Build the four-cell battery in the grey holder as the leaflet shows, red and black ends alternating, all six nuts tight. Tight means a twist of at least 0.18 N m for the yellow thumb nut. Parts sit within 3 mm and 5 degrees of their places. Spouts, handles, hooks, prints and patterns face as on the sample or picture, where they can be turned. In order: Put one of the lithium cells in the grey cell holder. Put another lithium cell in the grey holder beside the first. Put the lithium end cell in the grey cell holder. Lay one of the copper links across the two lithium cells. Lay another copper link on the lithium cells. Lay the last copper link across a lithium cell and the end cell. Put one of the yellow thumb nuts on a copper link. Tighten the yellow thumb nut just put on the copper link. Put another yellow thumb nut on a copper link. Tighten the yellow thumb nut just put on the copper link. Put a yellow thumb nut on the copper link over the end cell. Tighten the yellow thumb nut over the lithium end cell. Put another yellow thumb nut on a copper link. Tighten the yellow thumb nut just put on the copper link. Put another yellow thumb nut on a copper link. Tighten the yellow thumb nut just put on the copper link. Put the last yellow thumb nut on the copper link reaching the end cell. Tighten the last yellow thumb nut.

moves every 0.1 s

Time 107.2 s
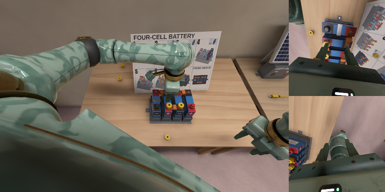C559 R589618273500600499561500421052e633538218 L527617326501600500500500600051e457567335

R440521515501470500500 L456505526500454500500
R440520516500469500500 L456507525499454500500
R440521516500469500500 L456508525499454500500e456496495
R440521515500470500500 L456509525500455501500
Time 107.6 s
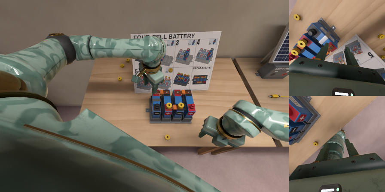C559 R563628279501600500590499457052e623545243 L508621337501600500436501577051e437564334

R441522514500470500500 L456509524500455501500
R442523515500470500500 L456509524500454500500
R446526514500473501500 L456510524500455500500
R454531512501477501500 L456511524500455500500
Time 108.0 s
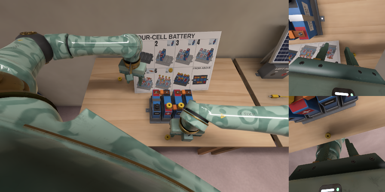C559 R539639285500600499600500498052e603552263 L489625348501600500402501518051e421561330

R467531508501483500500 L457511524500455500500
R483526505501491500500 L457511524500454501500
R495518502500497501500 L458512525500454501500
R500509500 L460514526500454500500
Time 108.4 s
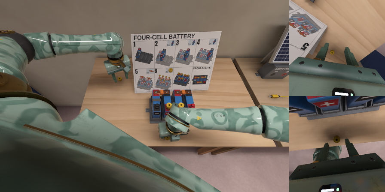C559 R532649287500600499599500511052e592559267 L471631359500600500413500451051e410557325

L466515528500456500500
L473517530500459501500
L485522530501465501500
L499529529501474500500
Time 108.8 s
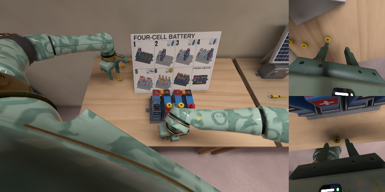C559 R532649287500600500599500510052e592560267 L461640372500600500454500411051e411559325

L507530523501483500500
L507525513
L504517505501498501500
L502508500
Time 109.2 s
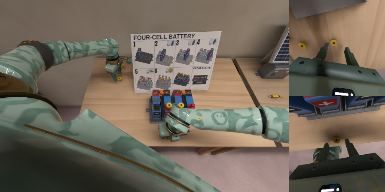C559 R532649287500600500599500510052e592559267 L463649377500600500465500406051e419565327

L501502499500501500500
hold
hold
R500510501501499500500
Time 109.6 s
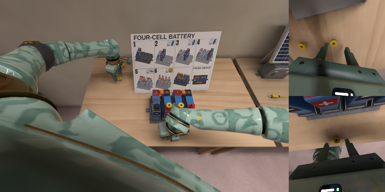C559 R532650287500600500599500510052e592560267 L464649377500600500464500407051e420566327

R499519501 L500499500
R499521500
R500518500
R500511500
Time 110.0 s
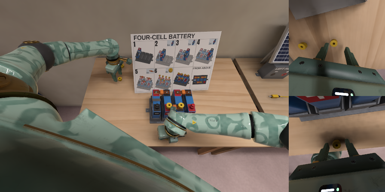C559 R532658288500600500599500511052e590565266 L464649377500600500464500407051e420566327

hold
hold
R500499499500500499460
R500499500500500499460
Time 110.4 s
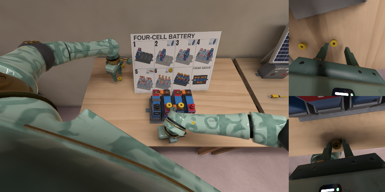C559 R532659288501600500599499511025e589565266 L464649377500600500464500407051e420566327

R499500500500500500466
hold
hold
hold
R501489500
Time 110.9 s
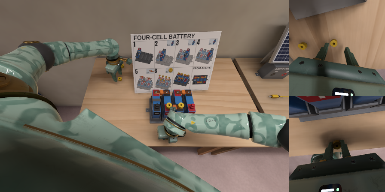C559 R532659288500600500599500511024e589565266 L464649377500600500464500407051e420566327

R502476502500501500500e509487502
R505460508500504500500
R509450514500506500500
R513444520499509500500
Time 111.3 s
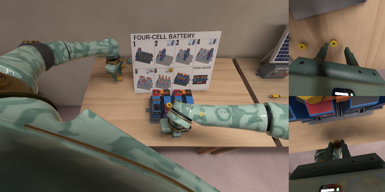C559 R534643291500600501600500506024e594555267 L464649377500600500464500407051e420566327

R516444525499511500500
R519446531499512500500
R521452535500512500500e508473499
R524464542500513500500
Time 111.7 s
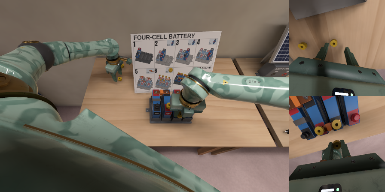C559 R542620304500600500599500489024e599541268 L464649377500600500464500407051e420566327

R526476548500514500500
R528488553500515500500
R528498554500515500500
R524509545500512500500
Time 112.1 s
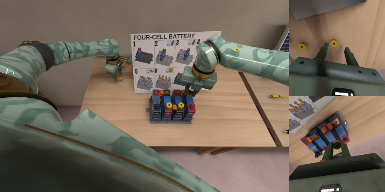C559 R553614326500600498595500468024e594538271 L464649377500600500464500407051e420566327

R518516533501509500500
R510519519
R504518507501502499500
R501512502
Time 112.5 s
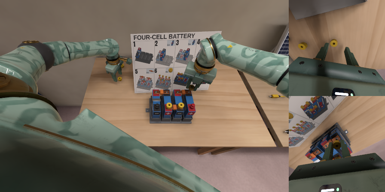C559 R558622336499600499592500460024e587544274 L464649377500600500464500407051e419566327

hold
R500501499
hold
hold
hold
